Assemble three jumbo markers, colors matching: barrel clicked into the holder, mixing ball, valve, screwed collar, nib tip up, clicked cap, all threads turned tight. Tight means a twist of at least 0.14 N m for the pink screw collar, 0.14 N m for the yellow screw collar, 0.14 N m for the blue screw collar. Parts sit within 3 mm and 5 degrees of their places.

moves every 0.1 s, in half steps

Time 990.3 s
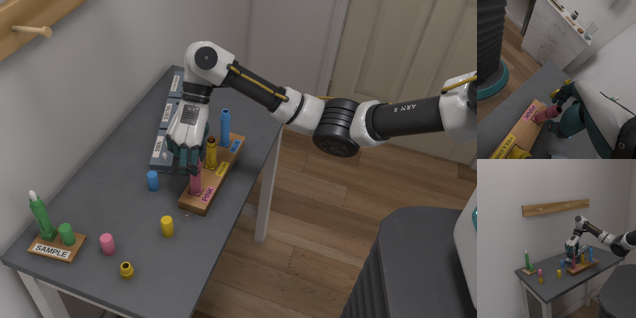C545 R488680419500600500476500403037t515521624i523573626m506573625r490540566l479540559e562649416

R502498500t500502500i500497500m500498500
Rt500504500i500495500m500495500
Ri500494500
Rt500504500i500494500m501495500
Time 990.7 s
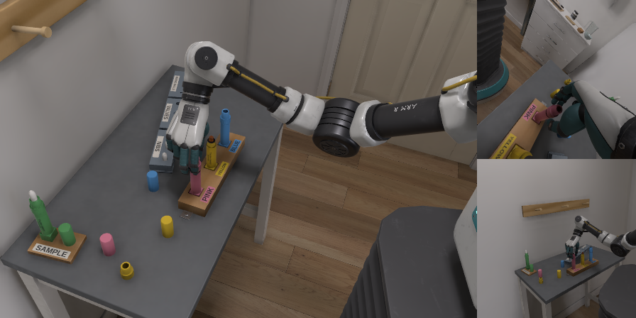C545 R488680419500600500476500403029t515524624i523568626m506569625r490540566l479540559e562649416

Rt500503500i500494500m501495500
Rt500503500i500497500m500495500
Rt500503500i500500499m500495500
Rt500504500m500495500
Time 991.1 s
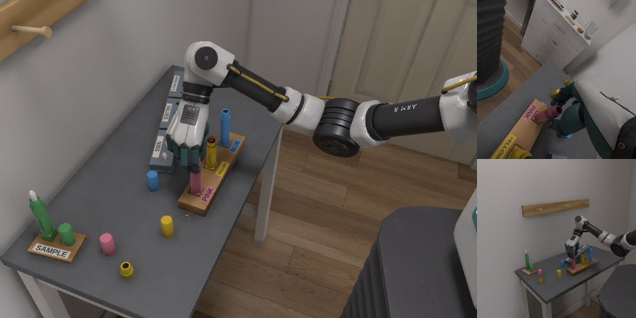C545 R488680419500600500476500403022t515527624i524565626m506564626r490540566l479540559e562649416

Rt500501500i500497500m500499500
Rt500504499i500495499m500497498r500500499
Rt501508498i499493499m499495497r500500497l500500497
Rt501510497
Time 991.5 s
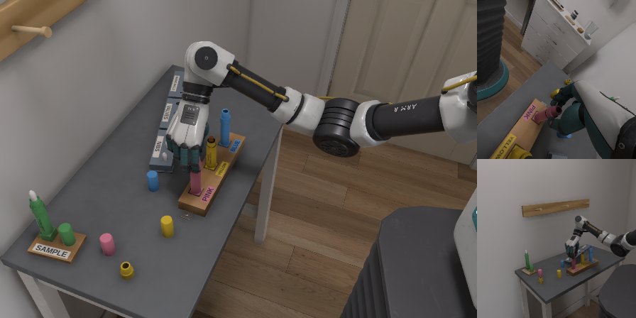C545 R488680419500600500476500403020t515528624i524564625m506563625r490540565l479540559e562649416

Rt501507498i499496499m500497499r500500497
R502496498500520500500r500500497l501501498
R502496498500550500500l501501498
R504496500502578500500r500500497l500501498
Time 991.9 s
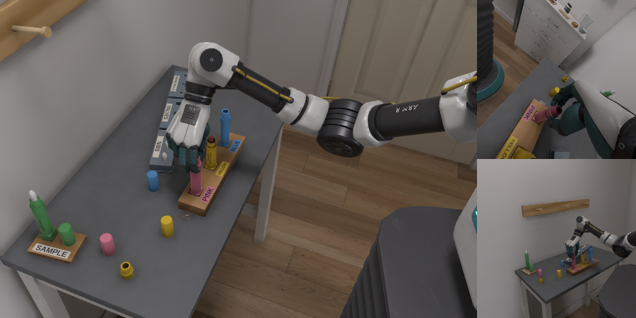C545 R488680419500600500462500408020t515528624i524563625m506563625r490540562l479540555e567650418

R504498500500596500500t501508498m500496498r500500497l500500498
R504498498500606500500t501509498i499495499m500495498l500500498
R504498498500608502500t501510498r500501497l500501498
R502498496500606502500l500501498
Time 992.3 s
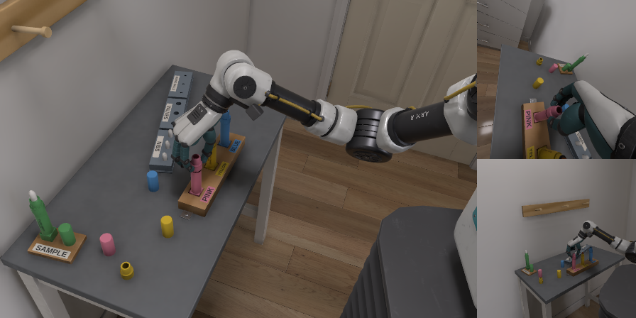C545 R488680420500600500411500454020t514528624i524563625m507563625r490540558l479541553e582657419

R502498496500608500500m499495498
R502498496500608500500t502510497r500501499
R502496496502610500500
R502498496502608500500
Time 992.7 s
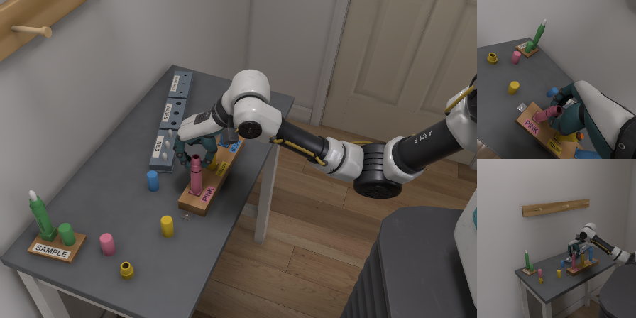C545 R488680419499600499403500525019t514529624i523563626m506563625r490541557l478542551e582667401

R502498496502610498500t503509498i499494498r500501499l500500499
R502498496502610498500
R502496496502608498500
R502496496500608498500
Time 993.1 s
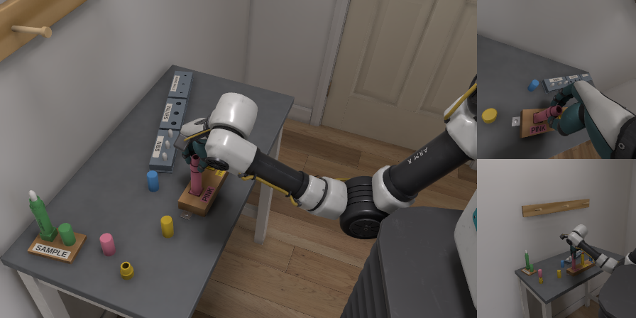C545 R488681419499600500447500585019t515528624i523563625m506563625r490542556l478542551e571668380

R502496496500608498500
R501496494502596498500
R501496494502580498500
R502496496500550500500
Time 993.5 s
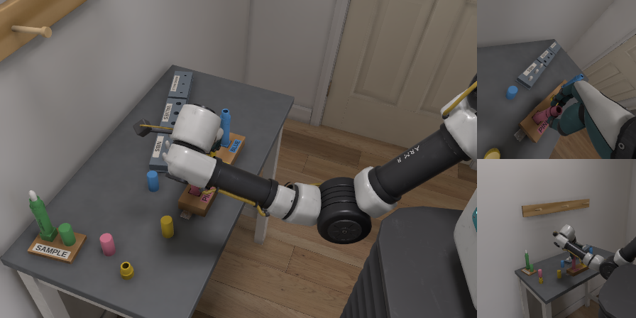C545 R488681419500600500510500600019t515528624i523563625m506563625r490542556l478542551e558662374

R502496498500524500500t501507498i500496499m500497499r499501500
Rt501506499
Rm500498500
Rl500500501
Rt500504499i499498499
Rt500501500i500499500m500499500l501500500
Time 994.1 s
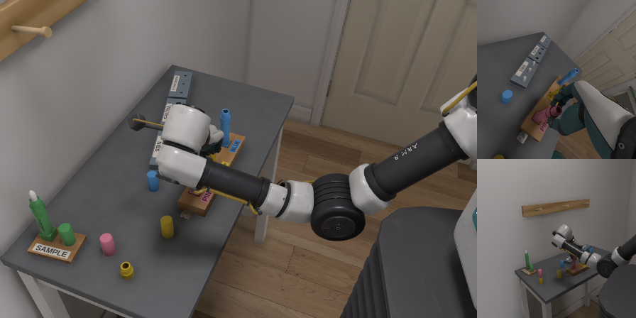C545 R488681419500600500520500598021t515527624i524564625m506563626r490543556l478542551e556660374

Rt500498500i500501500m500501499l500500499
Rt500496500i500503500m500504499
Rt500493500i500508500m500508500r500499501l500500501
Ri500509500m500509500r500498503l501499504
Rt500497500i500506500m500506500r500499503l502497504
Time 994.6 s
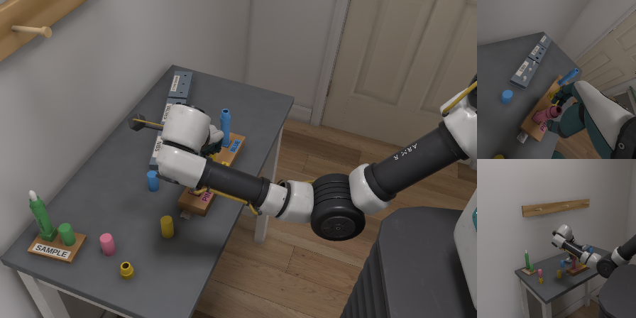C545 R488681419500600500520500598036t515521624i524572625m506571625r490541558l478541553e556660374

Rm500502500r500499506l501499504
R502496498500492500500
R502496498500466500500r500500503l500500502
R502498500500436500500r500500502l500500502
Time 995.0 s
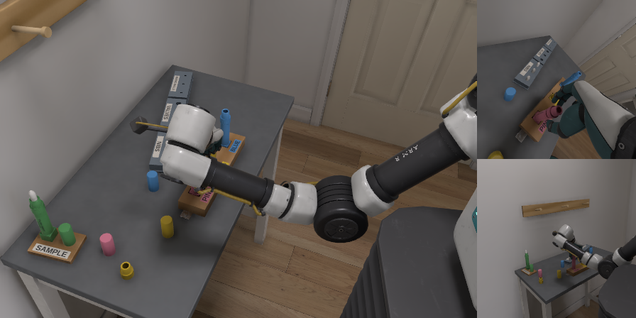C545 R488681419500600500505500600037t515521624i524573625m506572625r490541563l478540556e558661374

R502498500500412500500r500500502
R504496500500400500500r500500502l500500502
R502496500500392502500r500500502
R502496500502392502500
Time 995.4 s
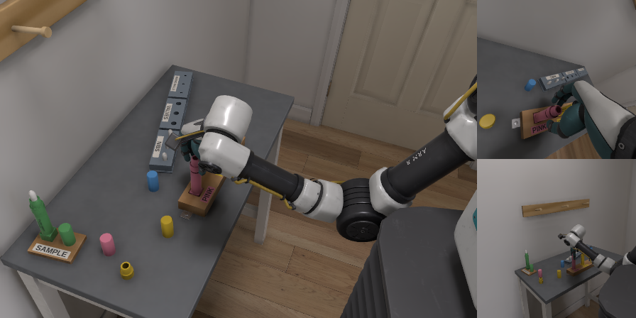C545 R488681419500600500440500580037t515521624i524573625m506572625r490541565l478540558e570668380

R502496498502392502500r500499501l501500501
R502496498500394500500
R500496498500392500500
R500496500498392500500
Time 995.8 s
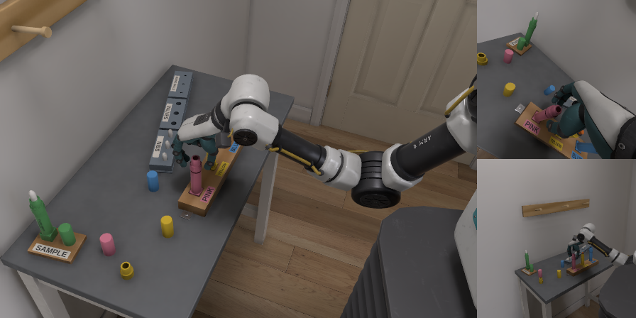C545 R488681419500600501402500518037t515521624i524573625m506572625r490540566l479540559e582668399

R500498498498392500500
R502498500498394498500
R500496498498392500500
R500496500498392500500
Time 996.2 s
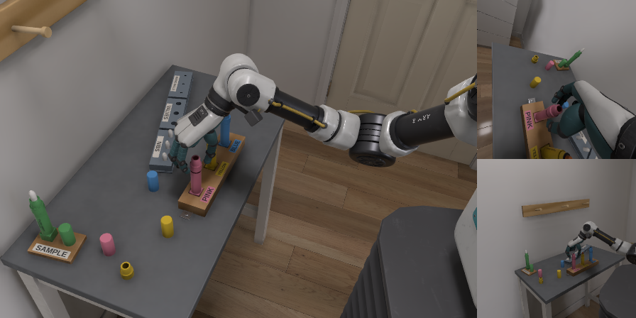C545 R488681419500600501416500446037t515521624i524573625m506572625r490540566l479540559e582658418

R498496500498392500500
R500496500500398500500
R500494496498412500500
R502494496500434500500
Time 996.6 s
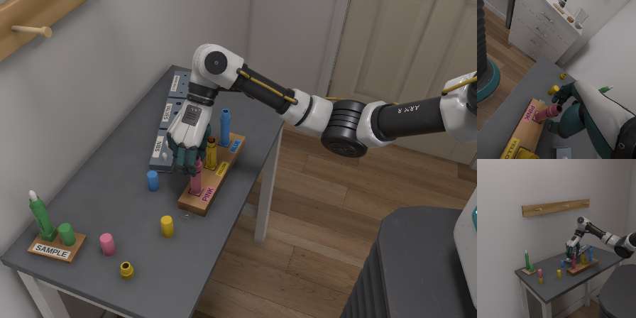C545 R488681419500600500466500406037t515521624i524573625m506572625r490540566l479540559e567651418

R502494498500464500500
hold
hold
hold
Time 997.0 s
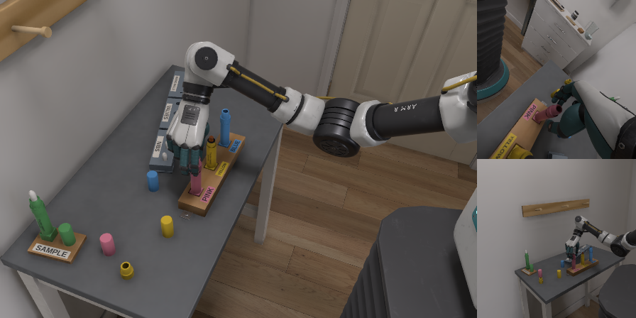C545 R488681419500600500476500403037t515521624i524573625m506572625r490540566l479540559e563649416

Rt500502500i500498500m500498500
Rt500505500i500495500m500495500
hold
Rt500504500i500495500m500495500
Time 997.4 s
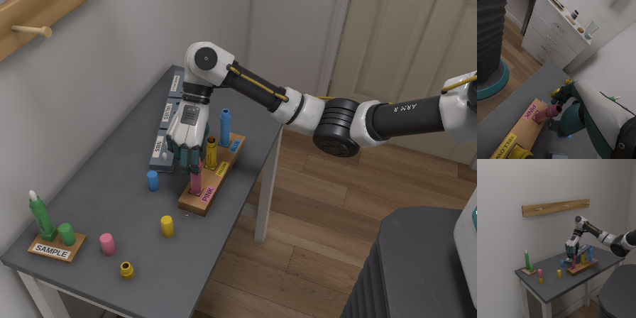C545 R488681419500600500476500403028t515525624i524568625m506568625r490540566l479540559e563649416

Rt500504500i500495500m500495500
Ri500495500m500495500
Rt500504500i499500500m500495500
Rt500504500m500495500
Rt500503499i499497499m500499499
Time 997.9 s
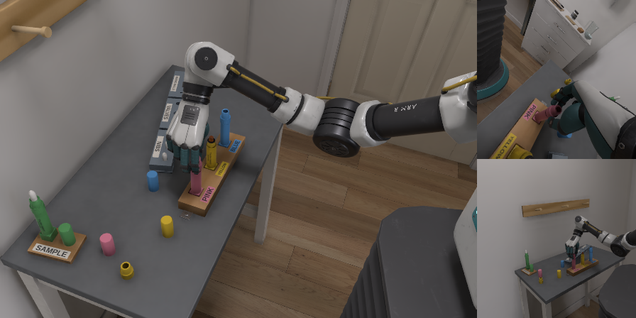C545 R488681419500600500476500403021t515528625i523567626m506563626r490540566l479540559e563649416

Rt501507498i500494499m500497498r500500497l500500498
Rt501505498i500495499m500498498
R502498498500520500500r500500497l501500497
R502498498500550500500t500506499m500497499r500500497
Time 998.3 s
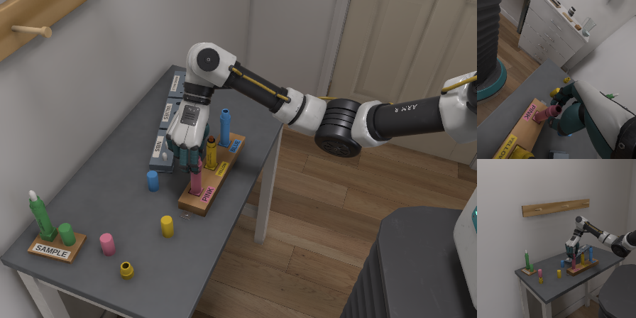C545 R488681419500600500468500405020t515528624i524565625m506563625r490540563l479540557e564649416

R504496500500578500500t501508498i499496499r500500497l501501498
R504496500500596500500t502509498i499495499m500496499r500500497l500500498
R504498498500604500500t503509498i499494499r500500497l500500498
R502498496500606502500t503509498m500495498l500500498
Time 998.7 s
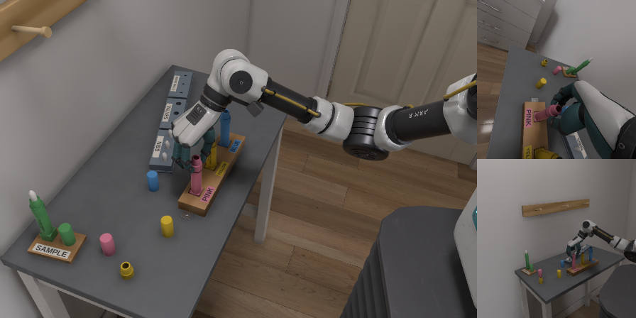C545 R488681420500600500416500445019t514530624i524565626m506563625r490540560l479540554e579655420

R501498494500608502500i499493498r500501497l500501498
R501498494500608500500i499494498l500501498
R502498496500610500500
R502496496502608500500
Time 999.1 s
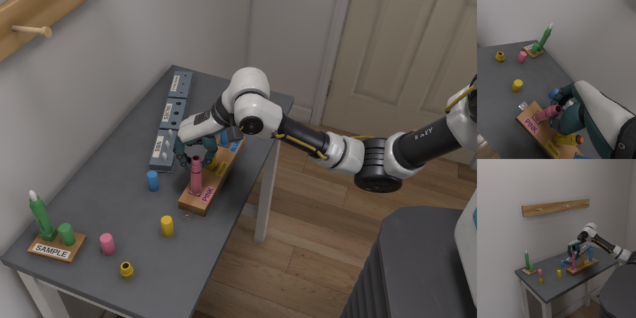C545 R488681419499600499401500516019t514529624i524564625m506562625r490541557l478541552e584665407

R502496496502608500500t503510498m500497499r500501499l500501499
R502498496502610498500
R500498496502610498500
R499496494502608498500r500502499
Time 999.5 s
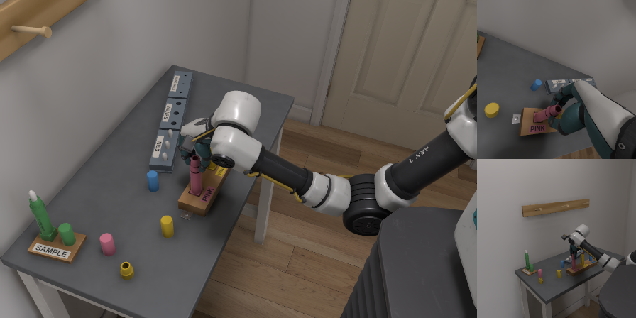C545 R489681419499600499439500579019t514529624i524564625m506562625r490541556l478542551e575669384

R499496494502608498500
R499498494500608498500
R499496494500598498500
R500496496502580498500
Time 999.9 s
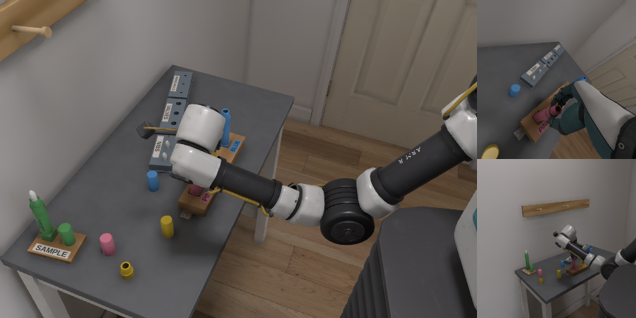C545 R488681419499600500504500600019t514529624i524564625m506562625r490543556l478542551e561664375

R500496496502552498500t504510497
hold
hold
R502496498500500500500t503506499i499495499m500498500
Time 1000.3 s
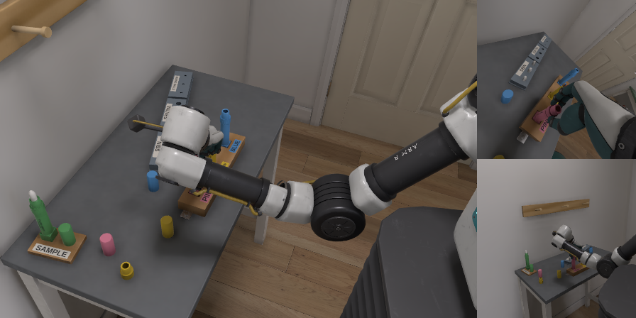C545 R488681419500600500520500598019t515529624i524565625m506562625r490543556l478542551e556660374

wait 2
Rt501504499i499497499m500499499
Rt500501500i500499500m500500499
Rt500498500i500502500m500502500
Rt500496500i500504500m500504500
Rt500492499i500508499m500510500r500499502l500499501
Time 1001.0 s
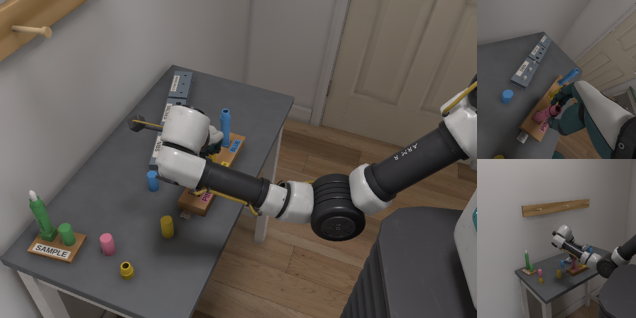C545 R488681419500600500520500598024t515527624i524567626m506564625r490543556l478542551e556660374

Rt500494500i500506500r500498504l501498503
Rm500506500l501498506
Rr500499506l500500504
R502496498500488500500l500499503
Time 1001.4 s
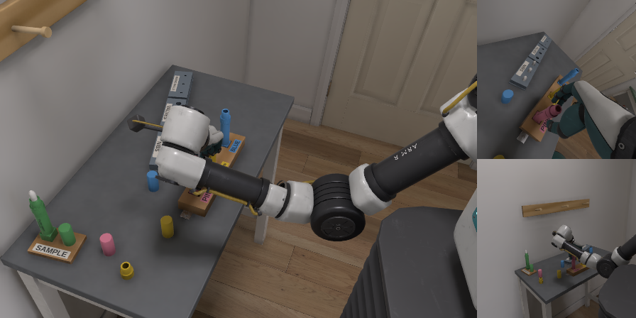C545 R488681419500600500520500598037t515521624i524573626m506573625r490541560l478540556e556660374

R502496498500460500500r500499504l500500502
R504498498500430500500r500500502
R504496500500408500500r500500502l500500502
R504496500500398500500r500500502
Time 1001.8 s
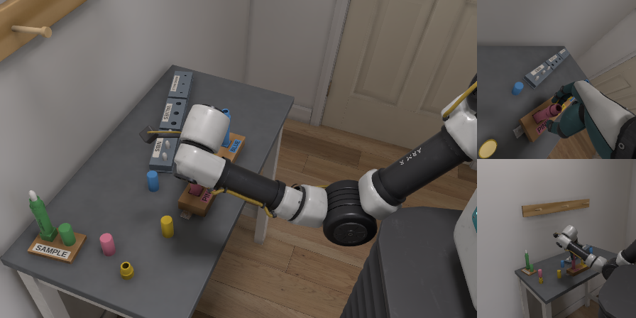C545 R488681419500600500479500598037t515521624i524573626m506573625r490540565l478540558e564665375

R502496500500392502500
R502496500500394502500l501500501
R500496500500392500500
R500496498500392500500
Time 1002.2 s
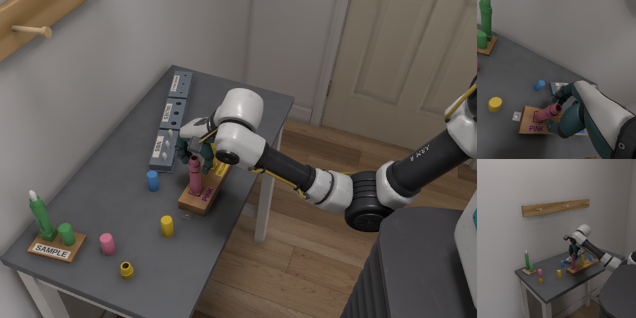C545 R488681419500600500418500557037t515521624i524573626m506573625r490540566l479539559e577669388

R502498498500392500500
R502496498500392500500
R502496498498392500500
R500496500498392500500
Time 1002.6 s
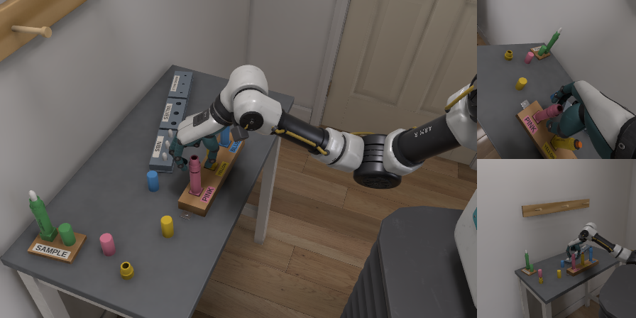C545 R488681419500600501401500486037t515521624i524573626m506573625r490540566l479540559e584663411

R500496500498392500500
R500496500498394500500
R498496500498392500500
R498496500498400500500
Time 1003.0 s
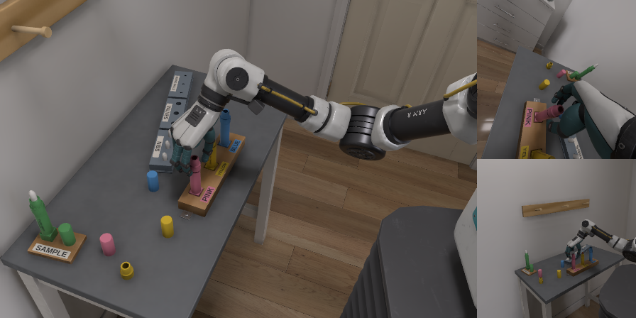C545 R488681419500600501436500423037t515521624i524573626m506573625r490540566l479540559e575654420

R500494498498414500500
R502494496500440500500
R502494498500470500500
R504496498
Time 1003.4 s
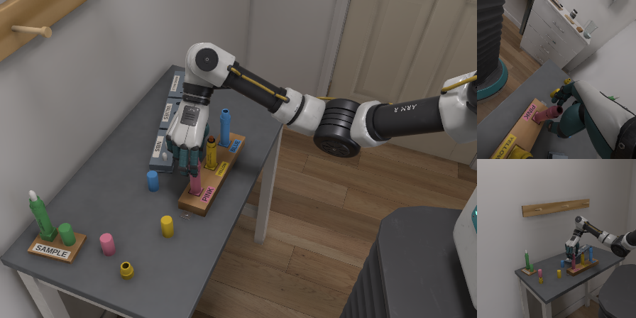C545 R488681419499600500476499403037t515521624i524573626m506573625r490540566l479540559e563649416

hold
R502498498502500500500
hold
hold
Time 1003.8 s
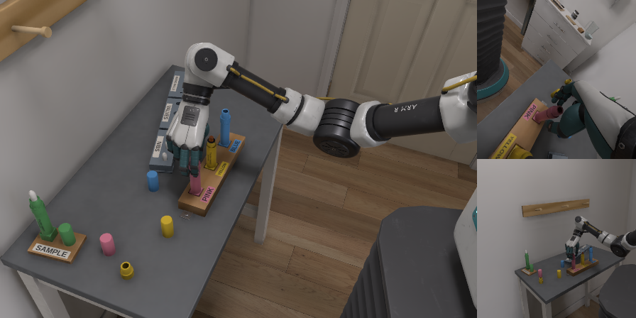C545 R488681419499600500476500403037t515521624i524573626m506573625r490540566l479540559e562649416

R502496498t500505500i500494500m500496500
hold
Ri500494499m500496500
Rt500504500i500494499m500496500
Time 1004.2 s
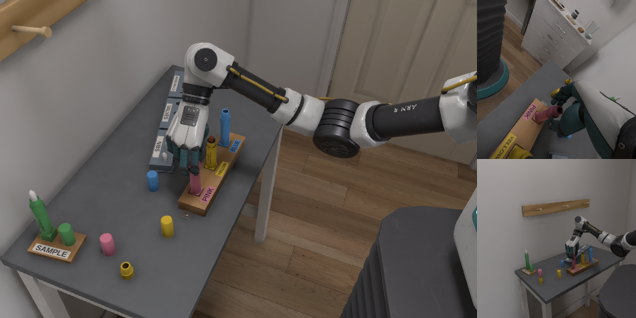C545 R488681419499600500476500403028t515525624i524567625m506569625r490540566l479540559e562649416

Rt500504500i500495500m500496500
Rt500504500m500496500
Rt500499500i499501500m500496500
Rt500499500m500496500
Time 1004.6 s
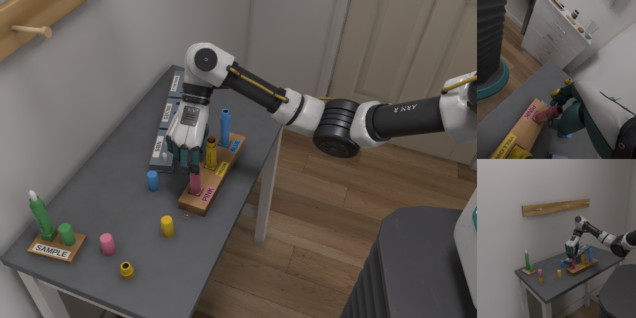C545 R488681419499600500476500403023t515527625i524565625m506565625r490540566l479540559e562649416

Rt500504499i499497499m500499500
Rt501509498i500494499m500498499r500500498l500500498
R502496500500504500500t500508498r500500497
R502496500500526500500t500508498m500497498l500500497
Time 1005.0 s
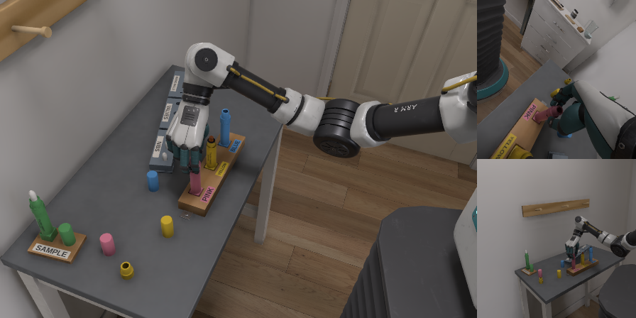C545 R488681419500600500474500404021t515528624i524563625m506565625r491540564l479540558e563649416

R504496500500554500500i499495499r500500497
R504498500500582500500r500500497l501500498
R504498498500598500500t502509498m500495498l501501498
R504498498500606500500t503510498i499494498r499500497l501501498
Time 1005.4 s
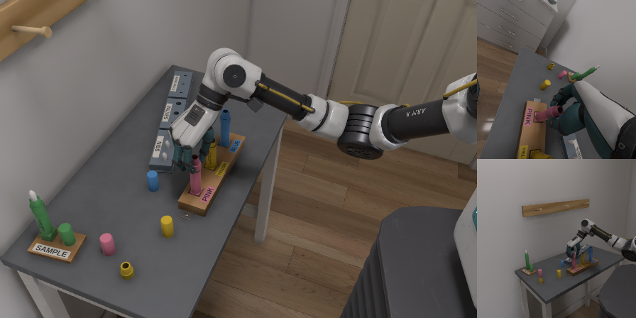C545 R488681419500600500425500433020t514529624i524563625m506565625r491540561l479540555e576654420

R502498498500608500500l500500498
R502498496500608502500r500500497l500500498
R502496496500608502500i498494498r500501497l500500498
R502496496500608500500
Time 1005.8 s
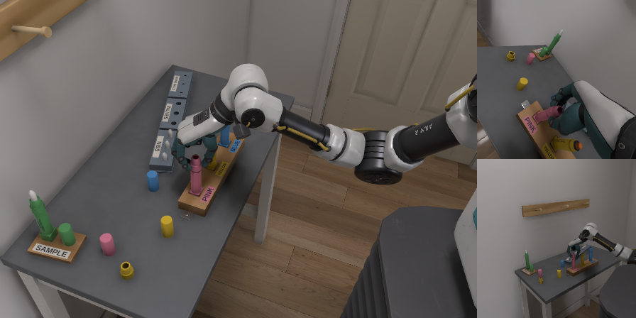C545 R488681419499600499400499501020t514529624i524563625m506565625r490540558l479540552e585663411

R502498496500608500500
R502498496502610498500t504510497r500501499l500501499
R502498496502608498500
R502496496502608498500
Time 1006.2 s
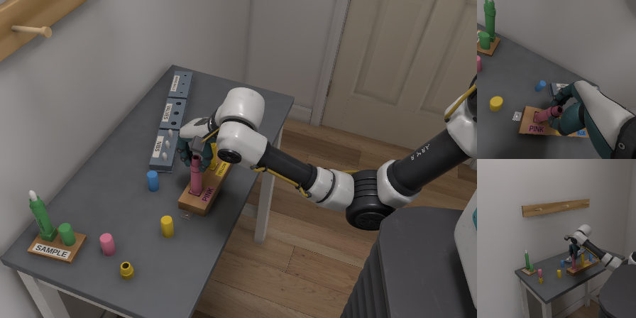C545 R488681419499600500428500570020t515529624i524563625m506565625r490541556l478541551e577670387

R502496496500608498500t503510498r499502499
R502498496500608498500
R500498496500606498500
R501496494502592498500
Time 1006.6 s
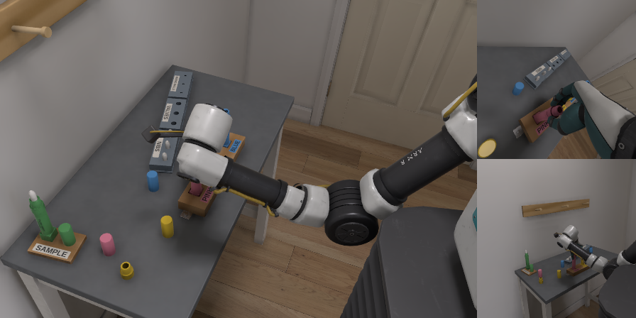C545 R488681419499600500494500600020t515529624i524563625m506565625r490543556l478542551e564665375

R502496496502574498500
R502496496500544500500t502508498m500496499
R502496498500518500500t502507499i499495499m500497500
hold
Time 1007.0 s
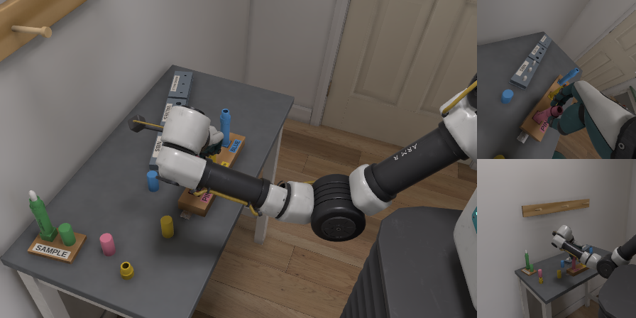C545 R488681419500600500520500598020t515529624i524563625m507565625r490543556l478542551e556660374

Rt502507498
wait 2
Rt501504499i500497499m500498499
Rt500500501i500499500m500499500
Rt500498500i500502500m500502500
Rt500496500i500505500m500505500
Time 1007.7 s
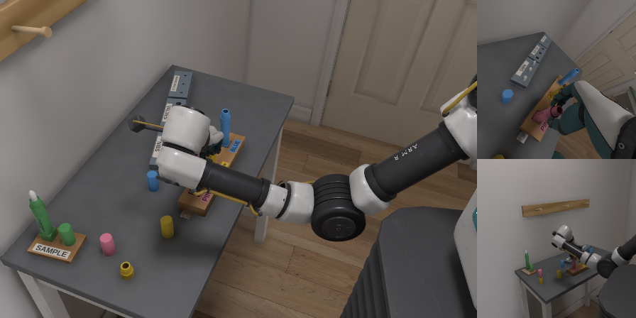C545 R488681419500600500520500598022t515527625i524564626m507565625r490543556l478542551e556660374

Rt500492500i499510500m500509500r500499502l500499502
Rt500494500i500508500m500507500r501497503l500499504
Rm500503500r500499505l500499503
Ri500501500r500499503l501499505
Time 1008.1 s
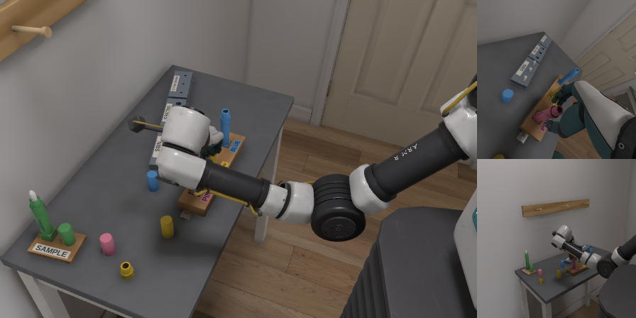C545 R488681419500600500520500598037t515521624i524573626m507573625r490541560l478540555e556660374

R502496498500486500500r500500502l501499504
R502496498500458500500r500501504l501499504
R502498500500428500500t500501500r500501504l500500502
R502496500500406500500
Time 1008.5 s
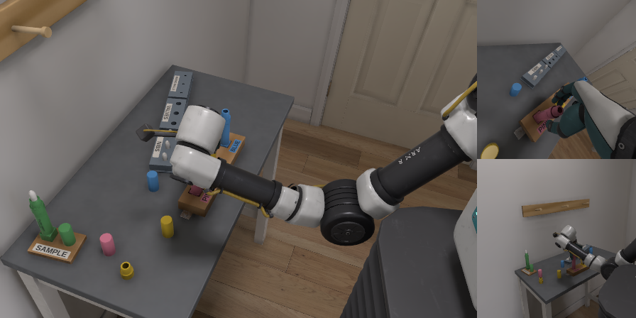C545 R488681419500600500486500599037t515521624i524573626m507573625r490542564l478539559e561664374

R504496500500396500500r500500502l500500501
R502496500500392502500r500499501
R502496500500392502500
R500496500500392502500r500499501
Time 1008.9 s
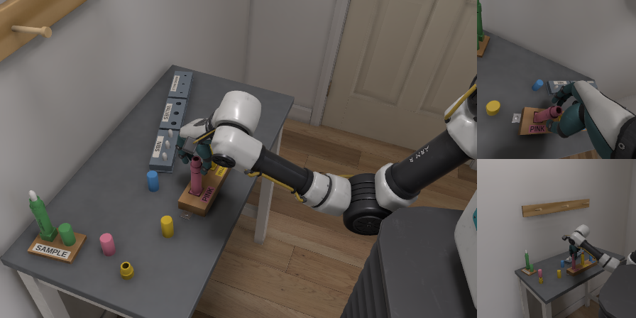C545 R488681419500600500423500563036t515521624i524573626m507573625r490541565l478539560e575669384

R502496498500392500500
R502496498500392500500
R502496498500392500500
R500496498498394500500
